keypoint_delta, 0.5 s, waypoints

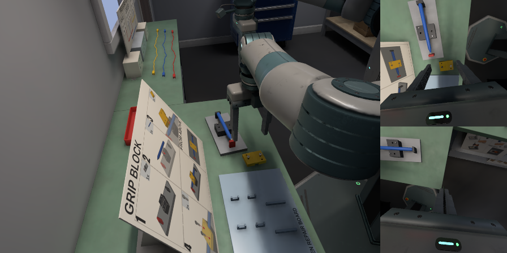R 158 446 898, 0 100 0, -11 0 99, 3. L 130 508 566, -1 100 0, 98 0 21, 82. Base. Camera 597, -6 64 77, 100 9 0

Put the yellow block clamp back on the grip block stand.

R500500500499500505500500496 L513501473501500499501500499 B500500500
